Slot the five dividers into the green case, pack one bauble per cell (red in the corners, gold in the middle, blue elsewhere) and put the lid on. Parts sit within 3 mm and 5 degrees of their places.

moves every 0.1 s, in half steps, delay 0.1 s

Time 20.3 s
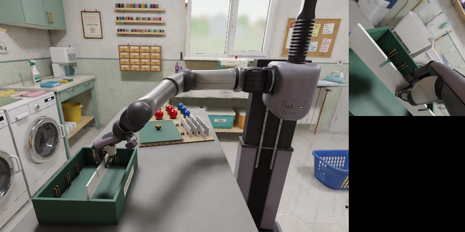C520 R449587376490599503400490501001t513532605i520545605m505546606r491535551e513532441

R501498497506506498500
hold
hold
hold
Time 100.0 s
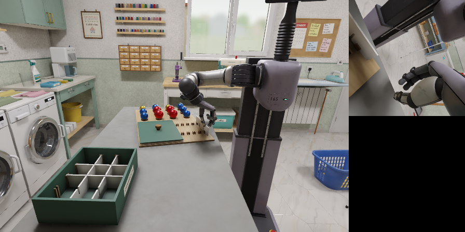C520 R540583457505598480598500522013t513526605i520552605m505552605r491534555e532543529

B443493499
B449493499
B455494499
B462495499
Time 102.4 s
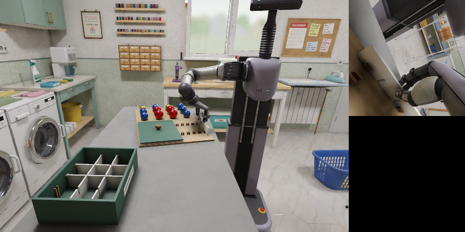C520 R541596495505598480598499522004t513532604i520548606m505548605r491534555e531543567

R502512499t500498500i499499499m500494499
R501512497t500504498i499497498m500499499
R501512497t501506498r500500498
R501510497t501508498m500500499
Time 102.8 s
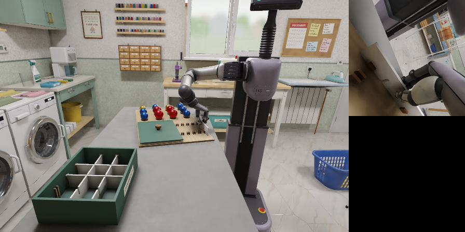C520 R541598495505598480598499522002t512530605i520545605m505544605r491534555e531543567

Rr500500497
R502504499t500505499
hold
hold
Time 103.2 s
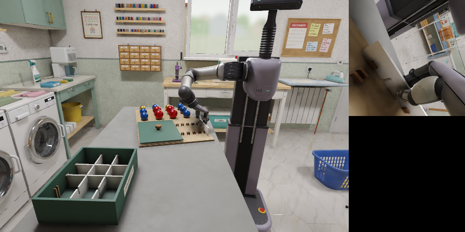C520 R541600495505598480598500522001t513533604i520546605m505546605r491534552e531543566

hold
Rt501505499r500501499
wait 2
R502488499
R502474499
R502458499
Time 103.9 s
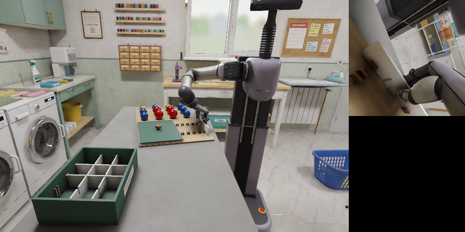C520 R541599495505598480598500522001t513532605i520546605m505546605r491535551e531543567

R501450497
R501450497
R503456497
R502470499
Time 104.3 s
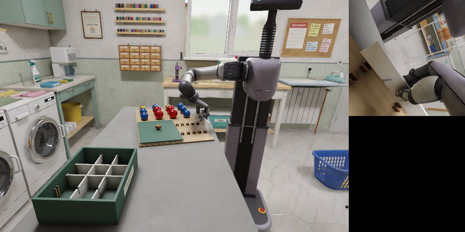C520 R541592495505598480598500522001t513532605i520545605m505546605r491535551e531543567

R502482499
hold
hold
hold
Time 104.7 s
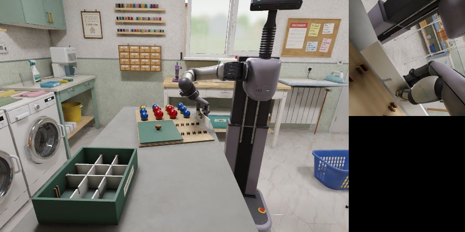C520 R541589495505598480598500522001t513532605i520545605m505546605r491535551e531543568

hold
R501478497
R501456497
R495426498500502500500
R486414497500508500500
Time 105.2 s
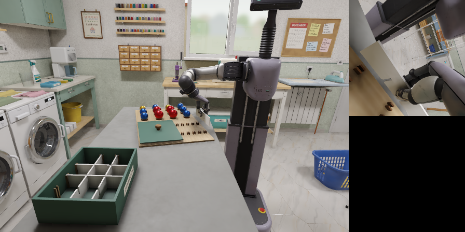C520 R541585495505598480598500522001t513532605i520545605m505546605r491535551e531542568

R466428494500520500500
R448456492500534500500
R432480489500544500500
R426492490500548500500e507510506
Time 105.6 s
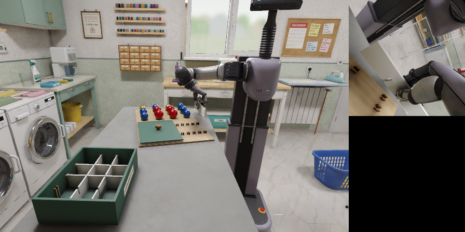C520 R535574494502598479600500509001t513532605i520545605m505546605r491535551e531542567

R423496489500550500500
R421498489500550500500
R420498487500550500500
R420498487500550500500
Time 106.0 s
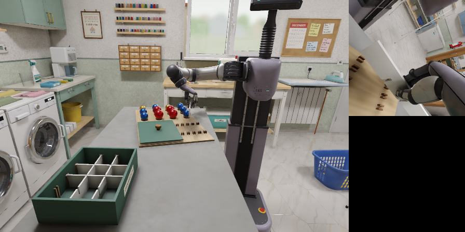C520 R522574493497598479598499482001t513532605i520545605m505546605r491535551e532543568

R420500487500552500500
R420500487499552503500
R421500489499550503500
R421498489499550503500
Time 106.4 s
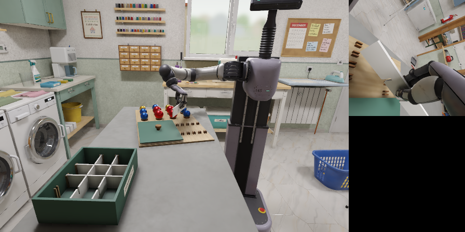C520 R508574491492598481589499455001t513532605i520545605m505546605r491535551e531543567

R420498487500550500500
R420498487500550500500
R420498487500550500500
R420498487500550500500
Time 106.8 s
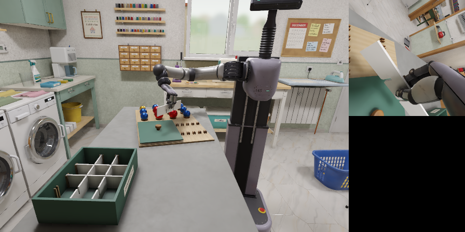C520 R495574489487598484573499432001t513532605i520545605m505546605r491535551e529542565

R420498487498550501500
R420498487499550503500
R420498487499552503500
R420498487501552502500
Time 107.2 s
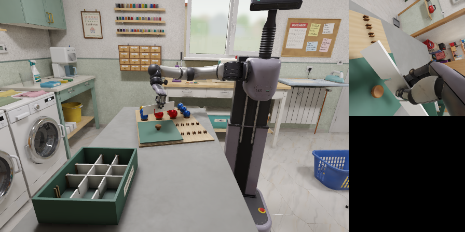C520 R481574488483598488551498414001t513532605i520545605m505546605r491535551e527541563

R420498487500550500500
R420498487500550500500
R420498485498550501500
R420498485499550503500
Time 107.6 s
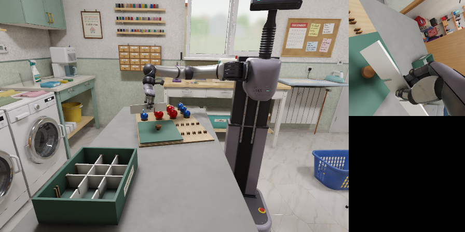C520 R468574486481598493525498403001t513532605i520545605m505546605r491535551e524539559

R420498487499550503500
R420498487501550502500
R422500487500550500500
R425498488500548500500
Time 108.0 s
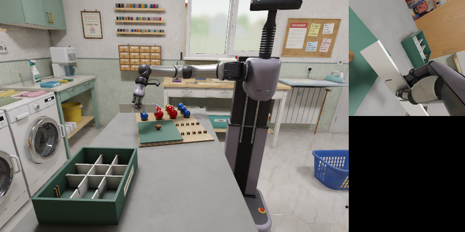C520 R455574484479598499497498400001t513532605i520545605m505546605r491535551e521536554

R438498489501540502500
R454498492501530502500
R473498495499518503500
hold
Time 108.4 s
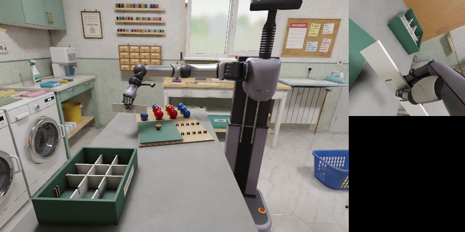C520 R445574483479598503476498403001t513532605i520545605m505546605r491535551e518534547

hold
hold
hold
hold
B504501500
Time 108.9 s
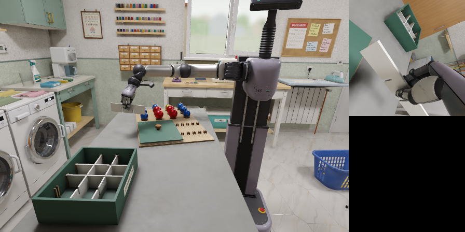C520 R443574483479598503473497404001t513532605i520545605m505546605r491535551e518534546

B512502500
B521503500
R503500490502500499500 B530504501
B537505501
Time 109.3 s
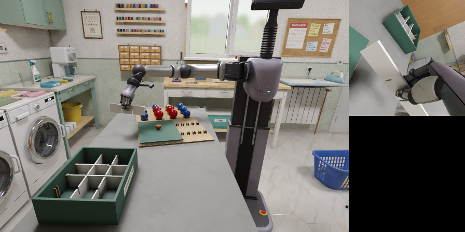C520 R443574477479598503474497404001t513532605i520545605m505546605r491535551e518534541

B544506501
B550507501
B556508501
B560509501
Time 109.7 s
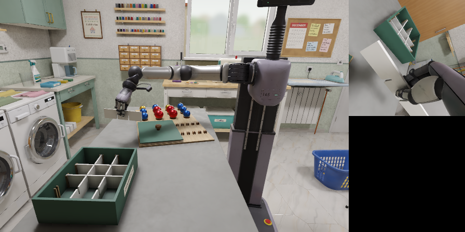C520 R443574455479598503474498404001t513532605i520545605m505546605r491535551e517534522

B564509501
B566509501
B568510501
B568510502
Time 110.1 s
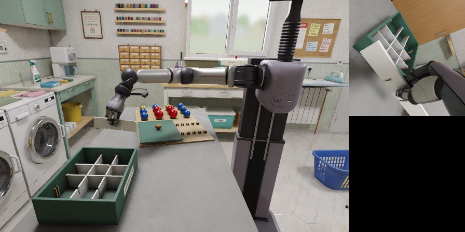C520 R443574426479598503474498403001t513532605i520545605m505546605r491535551e517534493

B567510502
B565509501
B563509501
B559509501
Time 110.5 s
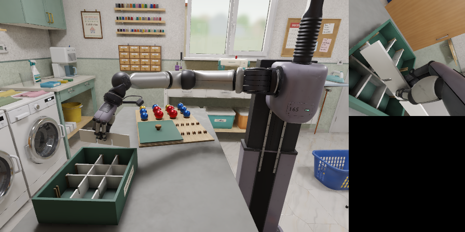C520 R442574395479598503474498403001t513532605i520545605m505546605r491535551e516534463

B554508501
B548506501
B541506501
B534505501
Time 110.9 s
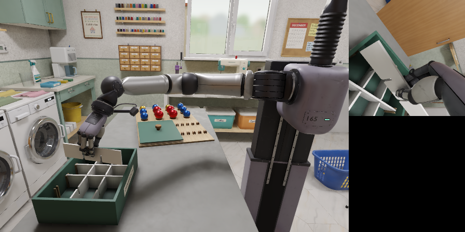C520 R442574371479598504475498403001t513532605i520545605m505546605r491535551e516534438

B526504500
B518502500
B509501500
hold
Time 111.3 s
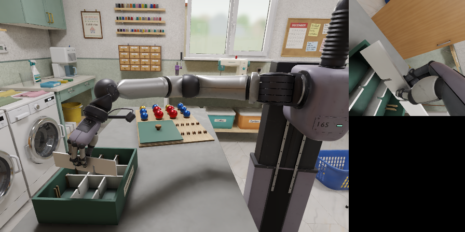C520 R442574360479598504475498403001t513532605i520545605m505546605r491535551e516534425

hold
hold
hold
hold
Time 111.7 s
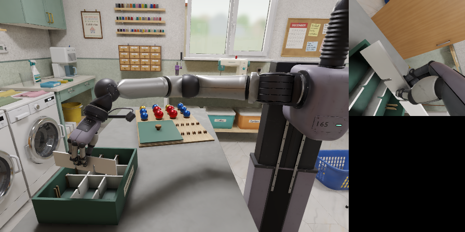C520 R442574361479598503475498403001t513532605i520545605m505546605r491535551e516534425

hold
hold
R501512502
R500526500499502503500
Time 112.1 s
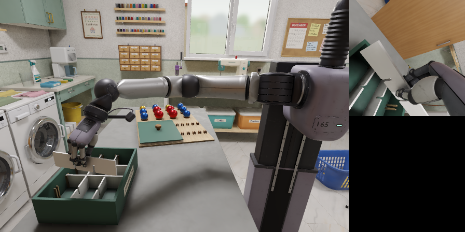C520 R442574360479598503475498403001t513532605i520545605m505546605r491535551e516534425

R500536500
R500538500
R503538501500498500500
R503538501500494500500
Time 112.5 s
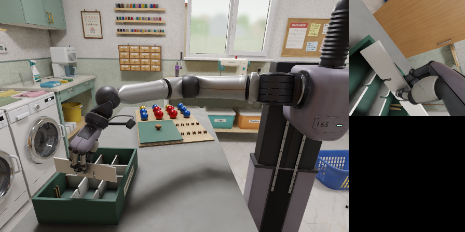C520 R442580361478598503474497403001t513532605i520545605m505546605r491535551e516534425

R502534499500490500500
R502528499500486500500
R504516499500480500500
R504508499500476500500
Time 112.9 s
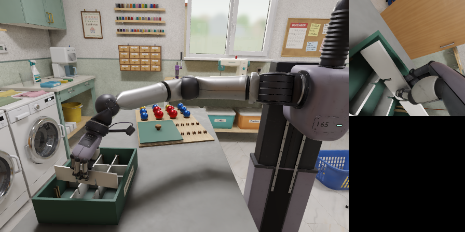C520 R442585361478598502480497402001t513532605i520545605m505546605r491535551e515535424

R504502500500476500500
R503498501500478500500
hold
hold
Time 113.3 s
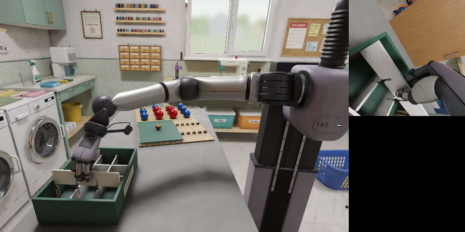C520 R442586361478598499493497400001t513532605i520545605m505546605r491535551e515536421

hold
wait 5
R504498500
hold
hold
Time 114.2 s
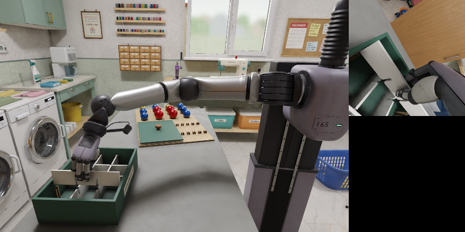C520 R442586361479598498494497400001t513532605i520545605m505546605r491535551e514536421

hold
R503506501
R503514501
R503520501
R502524499
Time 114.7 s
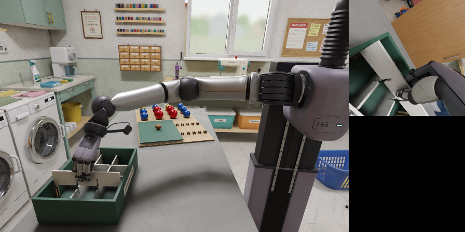C520 R442587361479598499494497400001t513532605i520545605m505546605r491535551e515536421

R504530499
R504532499
R504538499
R502542499
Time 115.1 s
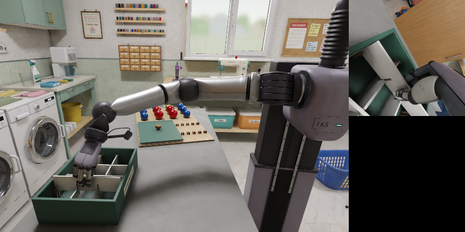C520 R442592361479598498494497400001t513532605i520545605m505546605r491535551e514536420

R503544501
R503540501
R503528501
hold
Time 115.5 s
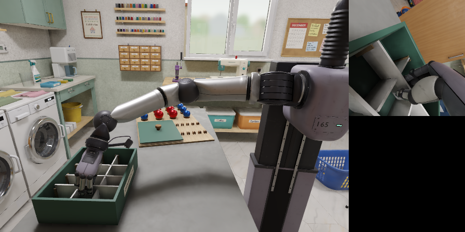C520 R442599361479598498495497400001t513533605i520546605m505546605r491535551e514537418

hold
hold
hold
Rt501504499i499498500
Rt500501500i500499500m500499500
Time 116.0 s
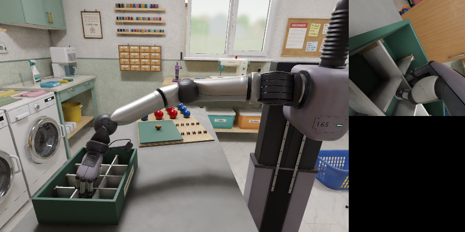C520 R442601361479598498494497400001t512533605i520546606m505547605r491535551e514537417

Rt500499500i500501500m500501500
Rt500498500i500502500m500502500
Rt500496500i500503500m500504500
Rt500495500i500504500m500505500
Ri500504500r500499502
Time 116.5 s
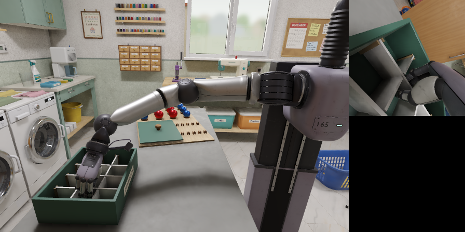C520 R442601361479598499494497400007t512530605i520548606m505550606r491535551e514537417

Rm500501500r500499503
Rr500499503
Rr500500503
hold
hold
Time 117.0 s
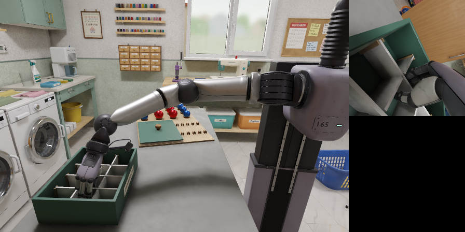C520 R442601361479598498494497400012t512527605i520552606m505552606r491534555e514537417

hold
hold
R506498498
hold
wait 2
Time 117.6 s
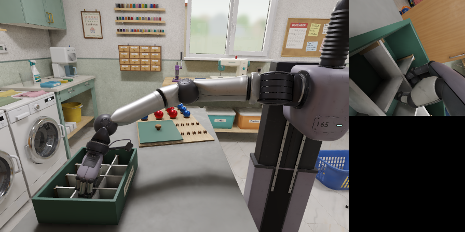C520 R442601361479598498494497400012t512527605i520552606m505551605r491534555e514537417

R504486499
R504474499
R502460499
R503450501
R504430499
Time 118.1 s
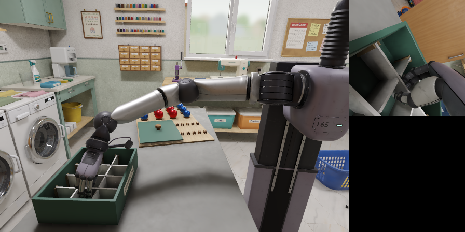C520 R442598361479598498494497400012t512527605i520552606m505551605r491534555e514537418

R504412500
R503412501
R503424501
R503452501
